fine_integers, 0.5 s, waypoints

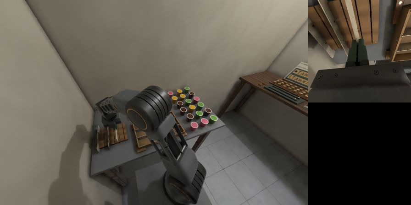R 439 263 99, 0 0 -100, 3 -100 0, 1. Camera 18 141 662, 68 -22 -70, -31 -95 0
43920,26309,9936,-31391,-468,-38,115

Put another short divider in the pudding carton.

41879,14275,10271,-31401,-455,-28,253
